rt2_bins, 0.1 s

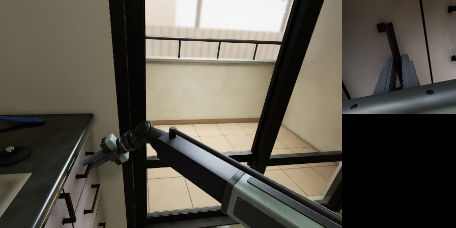R 4 894 744, -60 61 -52, 37 -37 -85, 12. Camera -273 330 1236, 74 52 -43, 59 -80 5

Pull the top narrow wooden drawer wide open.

0 131 124 128 128 128 128 255
